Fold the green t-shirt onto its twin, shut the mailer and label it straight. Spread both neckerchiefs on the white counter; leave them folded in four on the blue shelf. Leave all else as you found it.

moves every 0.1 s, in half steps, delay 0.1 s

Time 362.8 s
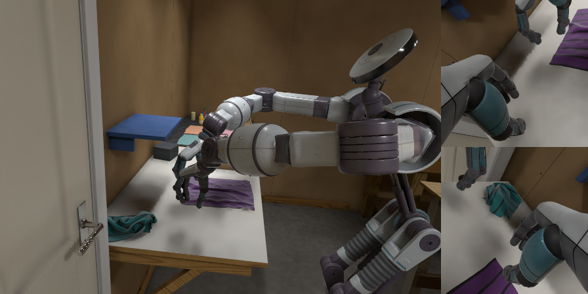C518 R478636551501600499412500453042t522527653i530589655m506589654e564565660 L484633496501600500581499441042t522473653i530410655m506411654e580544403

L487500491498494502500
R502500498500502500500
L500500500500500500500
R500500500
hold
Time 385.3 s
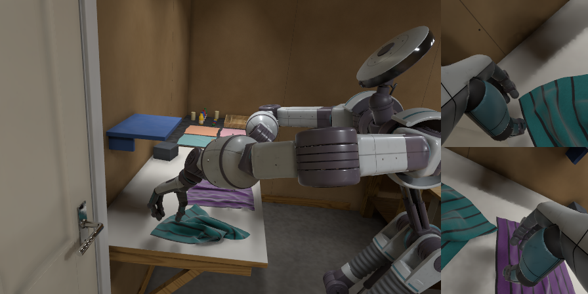C518 R517637544500600500409500541042t521527653i530589655m506590654e572583645 L466643486500600500596500472042t522473653i530410655m506411654e556547393

hold
R500500500
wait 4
L500500498
hold
hold
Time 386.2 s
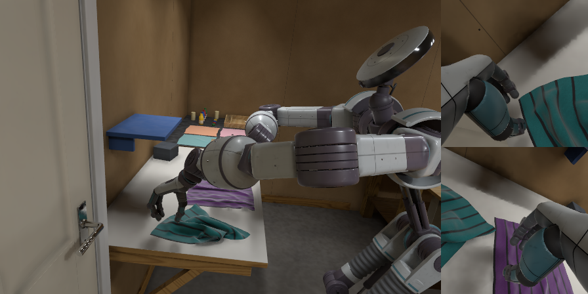C518 R516637545500600501409500541042t521527653i530589655m506590654e572583645 L466643486500600500596500472042t522473653i530410655m506411654e556548393

hold
L503500510500502500500t500497500i500504500m500503500
L505500520500506500500t500495500i500505500m500505500
L510500531498510500500
L515500541498514500500t500495500i500504499m500501500e489494517
L518502551500518500500t500501500i500501500m500501500e486494523
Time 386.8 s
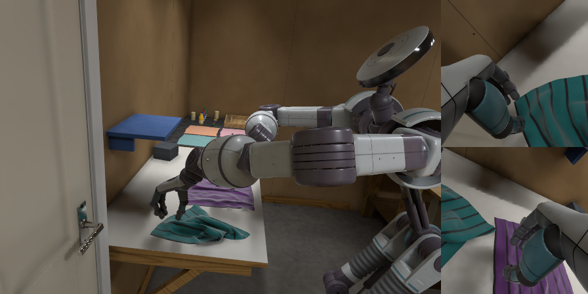C518 R516637545500600501409500541042t521527653i530589655m506590654e572583645 L467643491500600500594500467033t522469653i530415655m506415654e555548394

L520502555500520500500t500501500i500501500e486496523
L520502557500520500500t500494499i500505499m500503499e486498523
L522506557500520500500t500500501i500499500m500501500e486500523
L522504557500522500500t500501500i500498500e486496525
L522504557502522500500m500499501e486500525
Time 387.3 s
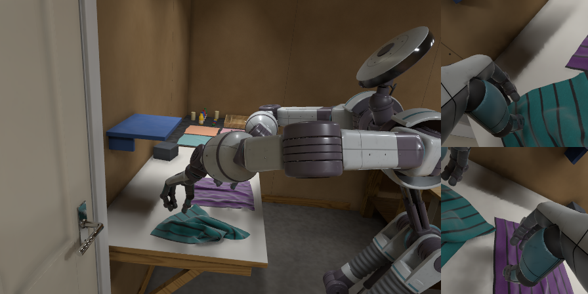C518 R516637545500600501409500541042t521527653i530589655m506590654e572583645 L473644505500600499587500450029t522467653i530418654m506417654e551547401

L522508557502520500500t500501500e486502525
L522512555500518500500
L522514555500518500500
L524520552500518498500
L521518547500516498500
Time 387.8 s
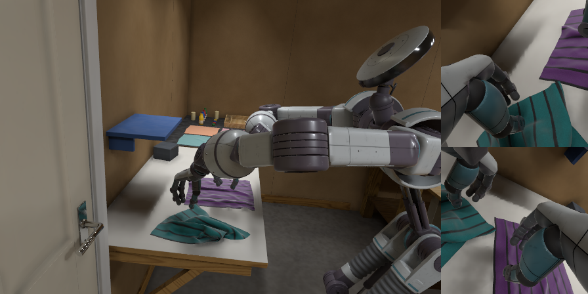C518 R516637545500600501409500541042t521527653i530589655m506590654e572583645 L478647520500600499577500436032t522469653i530416654m506416655e547548408

L517516539502512500500e488504525
L514512531502510500500
L512510521500508500500
L505506512500504500500
hold
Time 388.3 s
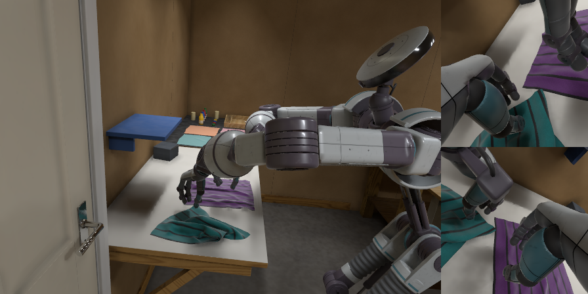C518 R516637545500600501409500541042t521527653i530589655m506590654e572583645 L482650528500600499570500428032t522469653i530416654m506416655e544549414

L500500500
hold
L500502500
L500512500
L500524500
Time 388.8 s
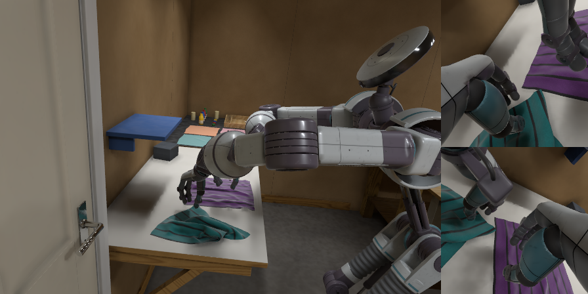C518 R516637545500600501409500541042t521527653i530589655m506590654e572583645 L482651529500600500570500428032t522469653i530416654m506416655e544550415

L500534500
L498536500
L500532500
L500528500502502500500
L500520500
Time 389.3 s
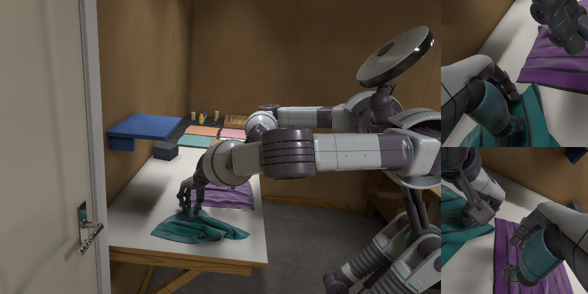C518 R516637545500600501409500541042t521527653i530589655m506590654e572583645 L482659529500600500569500428032t522469653i530416654m506416655e543555416

L500512498
L500512498
L500510498
Lm500499500
L500508498
hold
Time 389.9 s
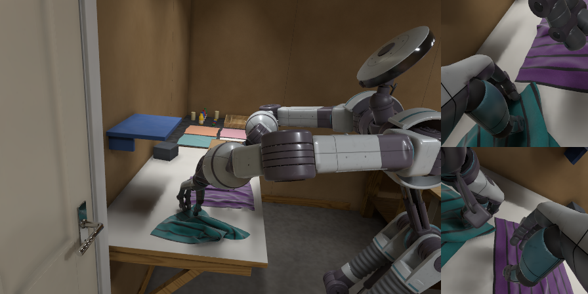C518 R516637545500600501409500541042t521527653i530589655m506590654e572583645 L482660529500600500569500428032t522468653i530416654m506416654e543557415

hold
Lt499500500
Li500500501m499499500
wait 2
Lt500499500i500502500m500501500
L500508498t500495500i500505500m501505500
Li500506500
Li500506500m500505500
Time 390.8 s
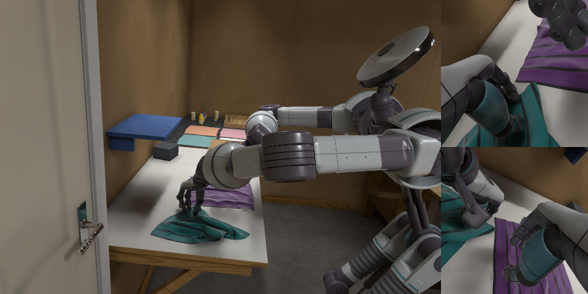C518 R516637545500600501409500541042t521527653i530589655m506590654e572583645 L482660529500600501569501428027t521466653i530419655m506418654e543557415

Lt500496500i500507500m500505500
Lt500496500i500507499m500505500
Lt500496500i500507499m500505500
Lt500496500i500506500m500505500
L500506500t500496500m500505500
